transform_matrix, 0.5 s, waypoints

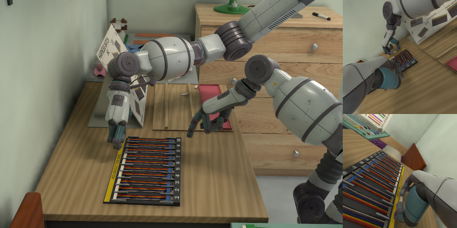R 740 44 24, 6 5 -100, 12 99 6, 10, tips 24 36 133, 27 78 136, 9 55 81. L 443 71 76, -1 1 -100, -100 3 1, 0, tips 44 -96 117, 40 -136 150, 7 -50 81. Base. Camera 594 1237 697, -1 -91 -42, -100 0 3
right matrix: -0.991 0.124 0.056 0.740 0.127 0.991 0.052 0.044 -0.049 0.058 -0.997 0.024; gripper: 0.010; thumb: 0.024 0.036 0.133; index: 0.027 0.078 0.136; middle: 0.009 0.055 0.081
left matrix: -0.027 -1.000 -0.013 0.443 -1.000 0.027 0.012 0.071 -0.012 0.014 -1.000 0.076; gripper: 0.000; thumb: 0.044 -0.096 0.117; index: 0.040 -0.136 0.150; middle: 0.007 -0.050 0.081
base: 0.000 0.000 0.000

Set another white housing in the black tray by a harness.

right matrix: -0.992 0.114 0.056 0.739 0.117 0.992 0.052 0.043 -0.049 0.059 -0.997 0.011; gripper: 0.000; thumb: 0.024 0.039 0.132; index: 0.027 0.074 0.134
left matrix: -0.027 -1.000 -0.013 0.443 -1.000 0.027 0.013 0.071 -0.012 0.014 -1.000 0.076; index: 0.041 -0.136 0.150; middle: 0.007 -0.050 0.080
